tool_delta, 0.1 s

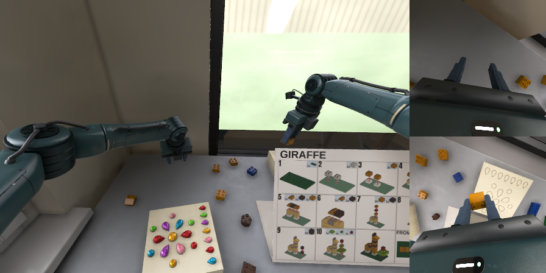R 309 324 520, -11 98 18, 86 0 50, 31. L -116 440 541, -11 91 39, 96 0 27, 52. Base. Camera 1255, 0 52 86, 100 0 0

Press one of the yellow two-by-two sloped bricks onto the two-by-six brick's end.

R467550479499499502470 L500500500 B500500500
